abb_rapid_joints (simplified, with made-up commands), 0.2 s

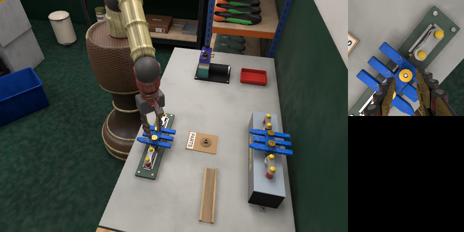R joints 64 42 21 60 0 57 168, 363 -670 916, 1 -1 -100, -79 -62 0, 34. Torso joints 222. Base. Camera 544 -1264 1623, -11 69 -72, 99 16 0
MoveAbsJ [63.7,42.1,20.7,59.6,0.2,56.7,168.0], v10, fine, tool0;
g_MoveTo 34.2;
Set_torso [221.9];
Set_base [0.0,0.0,0.0];

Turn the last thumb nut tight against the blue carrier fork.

MoveAbsJ [63.7,40.0,18.9,59.3,0.2,61.2,168.0], v300, fine, tool0;
g_MoveTo 73.4;
Set_base [0.0,0.3,0.0];
